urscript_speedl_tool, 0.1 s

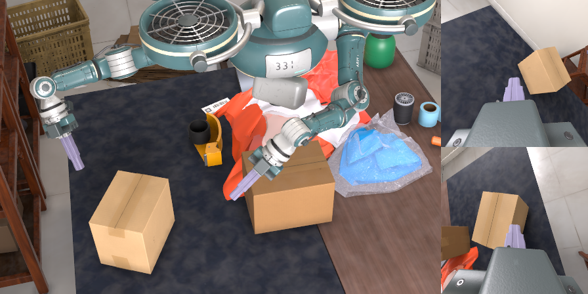R -460 1251 1285, 31 85 -43, -91 40 12, 0. L -37 1254 1157, -68 69 -23, -69 -50 52, 0. Camera 1539, -4 68 73, 100 6 0

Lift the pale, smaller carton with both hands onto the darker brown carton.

speedl(in_tool([-0.035, 0.039, 0.085, 0.00, 0.00, 0.00]), a=5) # right
rq_move(255) # right
speedl(in_tool([-0.050, -0.049, 0.068, 0.00, 0.00, 0.00]), a=5) # left
rq_move(255) # left
